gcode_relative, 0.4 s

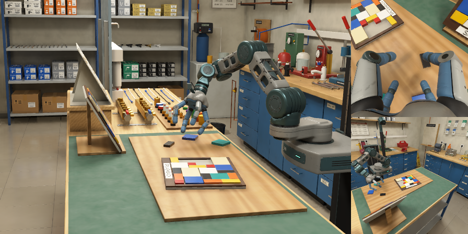R 533 -195 95, 43 47 -77, 11 -87 -48, 95, tips 0 -57 158, 56 0 157, 0 57 158, -57 0 157. Base. Camera 1061 1698 563, -24 -95 -22, -97 24 1

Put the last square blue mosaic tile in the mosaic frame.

G91 G1 X-21.3 Y-59.5 Z-8.6 A-1.4 B-1.5 C10.5 S94.9
